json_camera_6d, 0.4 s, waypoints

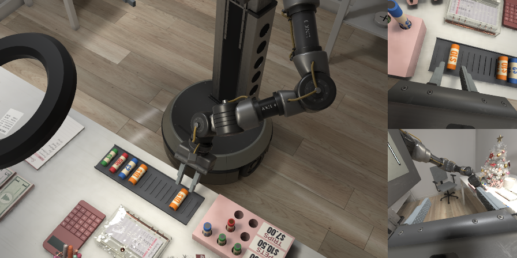R -145 -416 1318, 73 61 -30, -68 57 -46, 110. L -24 165 1291, -31 86 41, -84 -45 31, 37. Camera 1209, 0 -57 -82
{"right": {"position": [-0.145, -0.416, 1.318], "rotation": [0.112, -0.540, -0.834, -0.675, 0.574, -0.463], "gripper": 0.110}, "left": {"position": [-0.024, 0.165, 1.291], "rotation": [-0.452, 0.243, -0.858, -0.838, -0.446, 0.314], "gripper": 0.037}}

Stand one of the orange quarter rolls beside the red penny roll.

{"right": {"position": [-0.145, -0.416, 1.318], "rotation": [0.111, -0.540, -0.834, -0.675, 0.575, -0.462], "gripper": 0.110}, "left": {"position": [-0.035, 0.192, 1.304], "rotation": [-0.451, 0.243, -0.858, -0.838, -0.446, 0.314], "gripper": 0.037}}
